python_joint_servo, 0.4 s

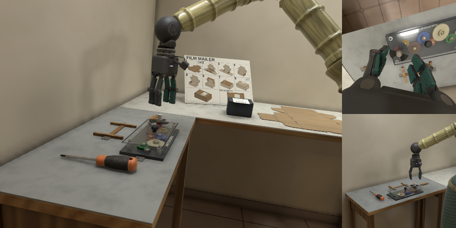R joints 148 30 23 104 -44 -61 67, 721 -268 121, 0 0 -100, 59 81 0, 60. Torso joints 451. Base. Camera 623 590 293, 7 -97 -25, -99 -10 9
arm.servo_j([2.578, 0.529, 0.406, 1.821, -0.763, -1.060, 1.174])
arm.gripper.move(0.060)
torso.move(0.451)
base.move(0.000, 0.000, 0.000)

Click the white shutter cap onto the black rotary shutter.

arm.servo_j([2.687, 0.546, 0.422, 1.841, -0.722, -1.159, 1.172])
